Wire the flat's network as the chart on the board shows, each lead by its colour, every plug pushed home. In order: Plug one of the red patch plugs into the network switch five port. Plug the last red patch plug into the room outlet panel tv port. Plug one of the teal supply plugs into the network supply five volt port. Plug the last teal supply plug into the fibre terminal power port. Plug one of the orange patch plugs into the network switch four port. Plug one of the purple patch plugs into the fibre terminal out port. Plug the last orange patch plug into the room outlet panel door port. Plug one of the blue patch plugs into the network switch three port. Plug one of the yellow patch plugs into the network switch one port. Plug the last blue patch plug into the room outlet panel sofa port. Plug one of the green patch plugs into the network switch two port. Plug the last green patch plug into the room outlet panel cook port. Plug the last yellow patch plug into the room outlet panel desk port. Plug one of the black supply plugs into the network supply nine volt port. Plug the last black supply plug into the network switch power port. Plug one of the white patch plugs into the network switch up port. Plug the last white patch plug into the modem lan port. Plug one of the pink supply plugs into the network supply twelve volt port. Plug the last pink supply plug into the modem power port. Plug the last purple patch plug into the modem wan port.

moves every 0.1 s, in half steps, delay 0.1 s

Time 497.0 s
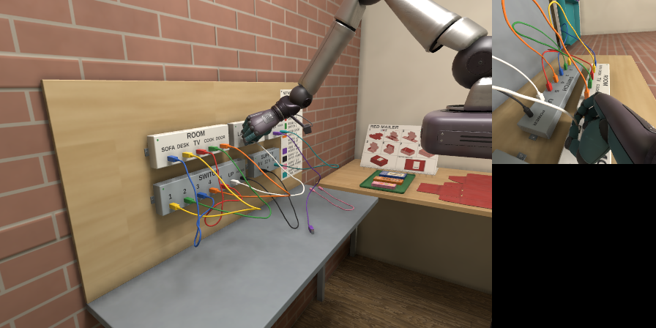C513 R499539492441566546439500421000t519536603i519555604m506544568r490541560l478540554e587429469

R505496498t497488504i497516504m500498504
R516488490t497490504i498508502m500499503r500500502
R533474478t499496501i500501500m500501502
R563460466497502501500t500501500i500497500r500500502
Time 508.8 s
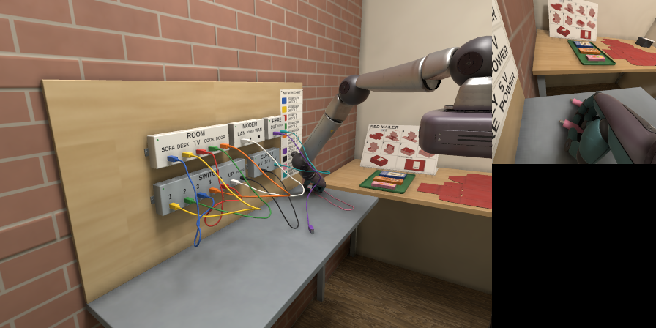C513 R571613571485590541594500533001t518534606i519555609m507544568r490541561l479540555e590498498

Rm500500497r500501497l500500498
Rm500500497r500501497l500501498
hold
Rm500501498r500501498l500501498
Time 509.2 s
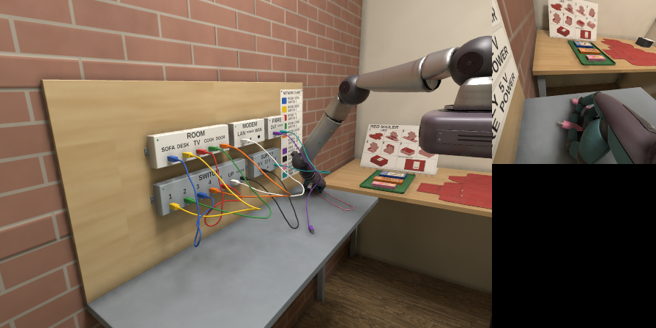C513 R571613571485590541594500533001t518534607i522556610m507544564r490541557l478541552e590498498

R503492499496500498500t501511494i499487491
R509476500490500497500t501512493i499485490m500501499r500501499
R519458498488494497500
R531444491490484497500t502513493
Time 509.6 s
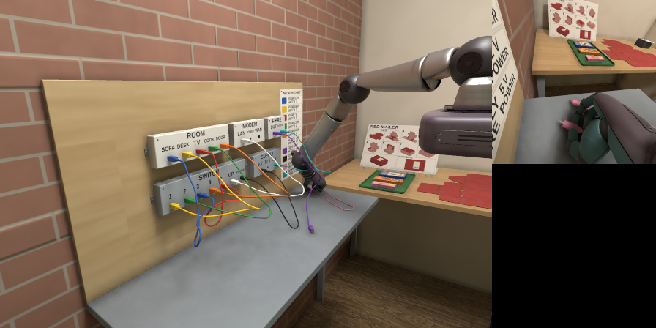C513 R572610571486591538594500533001t518534607i520555609m507545563r490542556l478541551e592495499

R548438479495474497500r499501500
R563434466498466499500
R577438451500460500500t502515491i502483488
R589446436500456500500t503518489i503481486
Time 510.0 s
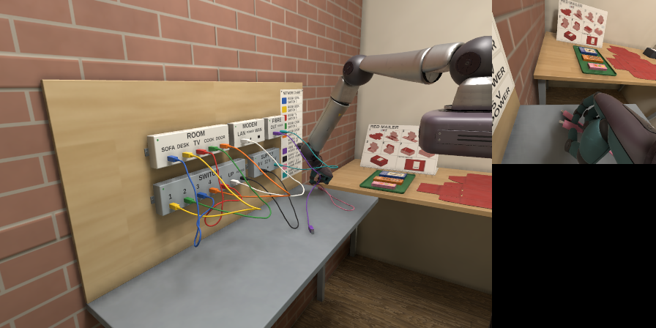C513 R580601567481592534588500548001t518534607i520555609m507545563r490543556l478541551e595477501

R597458423498454499500t503521487i504479483
R602470414496454498500t503523484i505477481
R597480405496454498500t503525482i506476479
R588484396498454499500t503526481i506475478
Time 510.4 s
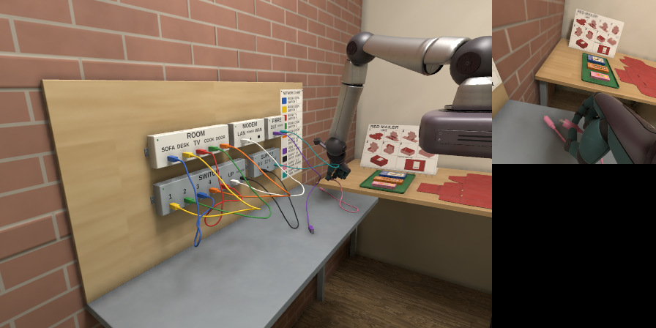C513 R595595555475593528573499568001t519534606i519555609m507545563r489543556l478541551e598464499

R570484387497452501500t503524484i506477481m500500499
R548480377499452502500t502520487i505479484r500501499l500501500
R523478369499450502500t501516490i504482487m500501498r500501498l500501499
R496476365499450502500m500500499r500500499
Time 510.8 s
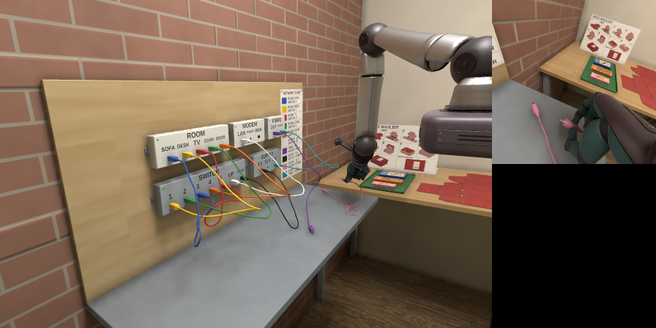C513 R604592537469593520554500584001t519534607i519555609m507545562r490544555l478542550e609458502

R474476365499450502500t502519488i505480485
R457472368499452502500t502521486i505478482m500500501l501500501
R446468374499454502500t503524484i506476480m500500501r500500501
R435462382499456502500t503526481i507475477e473484482
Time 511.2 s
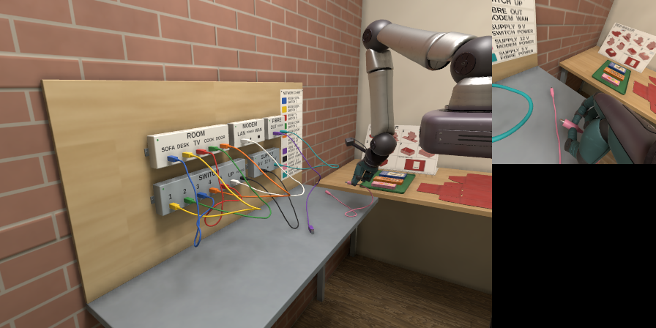C513 R599588516465593511531500595001t519534607i519555609m507545562r490543555l478542550e608456501

R427454389
R418446398501496503500t503525483i506476479
R411440408502520501500t503522485i506477481
R407434417500536500500t502518488i505480485m500500499r500501499l500500499
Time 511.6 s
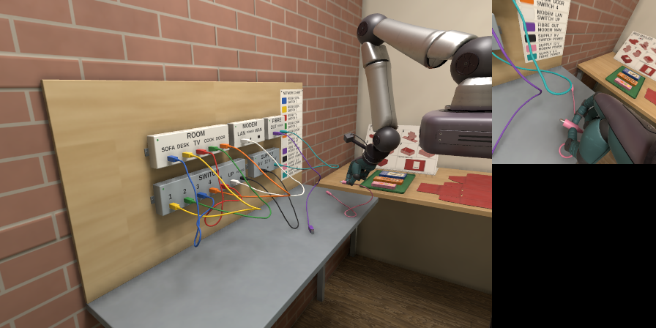C513 R586581500463592509523500597001t519534607i519555609m507545562r490543556l478542551e600452495

R397434432500544500500t501515491i504484488
R386436451500546500500t501517489i504481486r500500499
R374446477501544503500t501520487i505479483m500500501e452452430
R369462510501536507500t502522485i506477481l500500501
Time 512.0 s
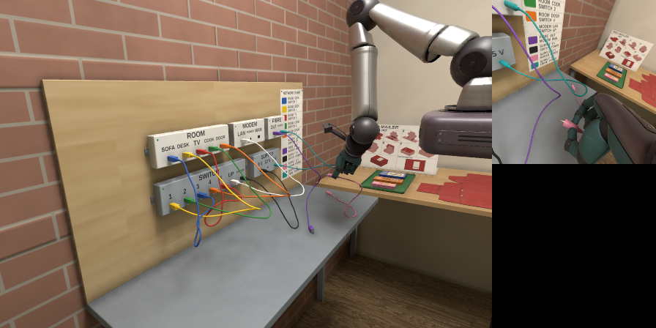C513 R572572493466592517542499591001t519534607i519555609m507545561r490544555l478542550e590444485

R370480539504528511500t502520487i505479483
R381494562505520513500t502522485i506477481
R391504574507516512500t501519488i505480484
R403508577507516512500t501515491i504483488m500500499l500500499
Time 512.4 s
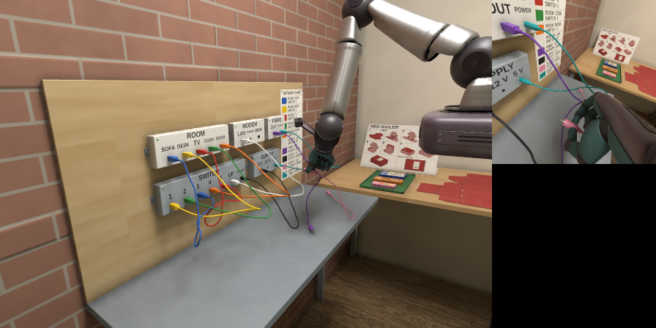C513 R549569500464590525556500583001t519534607i519555609m507545562r490544555l477542551e584443480

R412510575506512510500
R422510569t501517490i505481486l501500500
R429510564503504504500t501520487i505479483m500500501
R439510557t502523485i506477481r500500501
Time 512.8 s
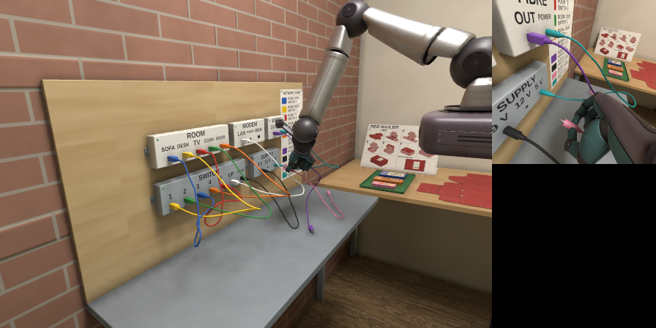C513 R536571512462588529561500579001t519534607i519555609m507545562r490543555l478542550e581449481

R449510551t501519488i505480484
R457508544t500515491i504483488m500500499r500501499
R467506535t500512493i503486490r500500499
R476504526
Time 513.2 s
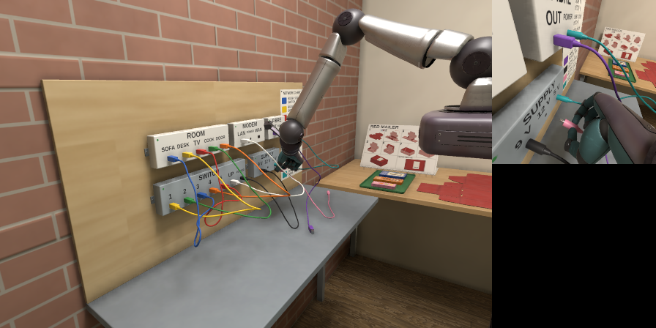C513 R528572519462587530561500579001t518534607i519555609m507545562r490544555l478542550e579454482

R486502515m500500501
R494500508
hold
hold
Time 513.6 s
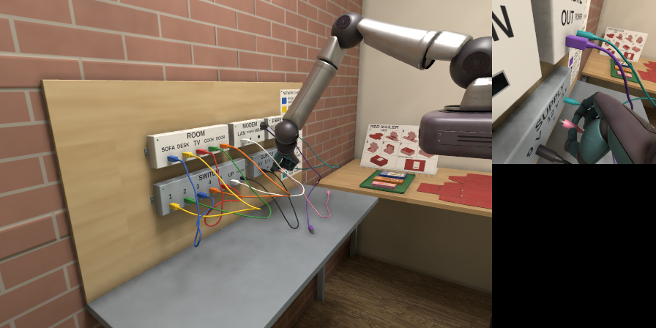C513 R526573521461587530561500579001t518534607i519555609m507545563r490544555l478542550e579455483

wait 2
R496498503
R492496507
R489496508
R489498508
R492500507
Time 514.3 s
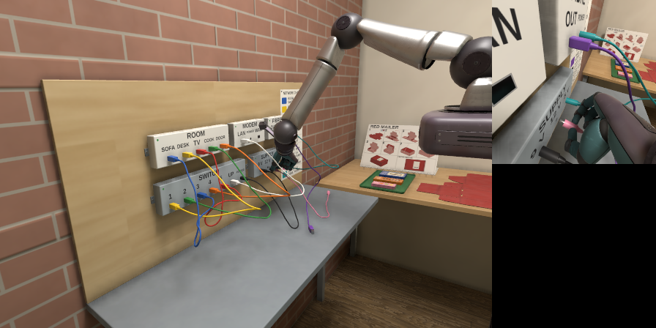C513 R525573522461587530561500579001t518534607i519555609m507545563r490544555l478542550e578456483

hold
R498500504
R499498502
hold
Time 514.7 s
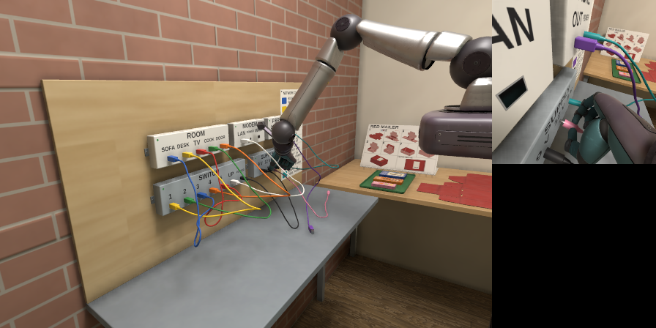C513 R524573523462587530561500579001t518534607i519555609m507545563r490544555l478542550e578457483

hold
Rt501513493i503484489r500500501
Rt501516491i503482487
Rt502519488i505480484
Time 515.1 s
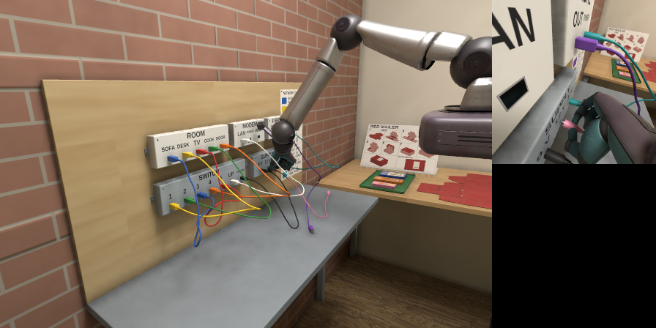C513 R524573523461587530561500579001t518534607i519555609m507545563r490543556l478542550e578457483

Rt502521486i505478481
Rt503524484i506476479
Rt504526482i507475477
hold
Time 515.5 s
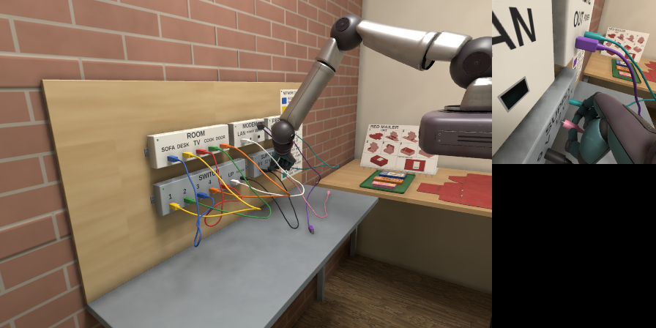C513 R523573523461587530561500579001t518534607i519555609m507545563r490543556l478542550e578457483

R502496501
R502492501
R499488502
R499486502
R496486503
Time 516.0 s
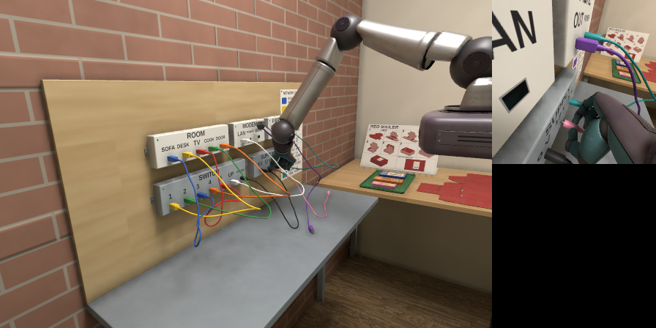C513 R523572523462588529561500579001t517535607i518555609m507545563r490543556l478542550e578456483

R494486504
R493490505
R490492506
R490496506
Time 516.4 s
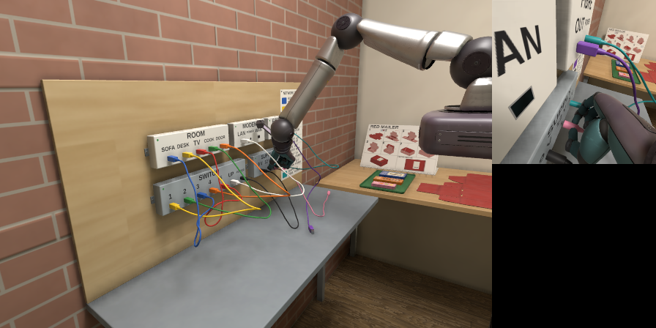C513 R523571524462588529561500579001t517534607i518555609m507545563r490543556l478542550e578456483

R490496506
hold
hold
hold
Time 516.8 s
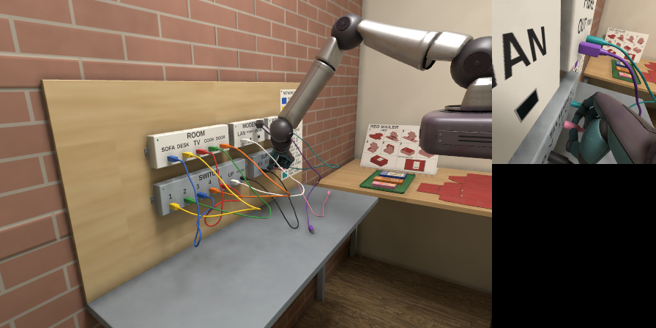C513 R522571524462588530561500579001t516535607i518556609m507545563r490543556l478542550e578456483

hold
R495494502
hold
hold
hold
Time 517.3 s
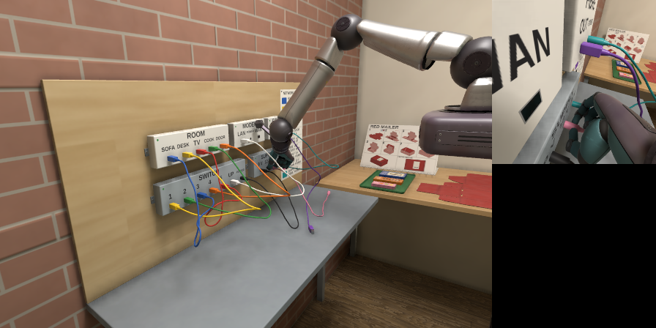C513 R522571524462588530561500579001t517535607i518556609m507545563r490543556l478542550e578456483

hold
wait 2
R503498499t503517490i504482487
R505500498t501503498i501496498
R505500498500500500500t500498500i500502500
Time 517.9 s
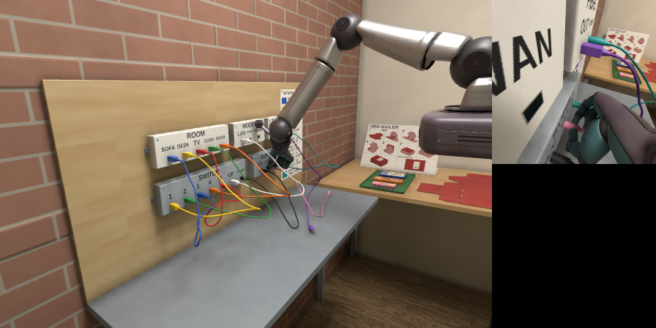C513 R522571524462587530561500579001t517534607i518556610m507545563r490543556l478542550e578456483

Rt500496500i500504500
Rt500493500i499510499m500499502r500499501l500499501
R505498498t499487500i498515498m500499505r500500503l501497503
R512486493495500496500t500494500i499510499m500500506r500499504l500498503
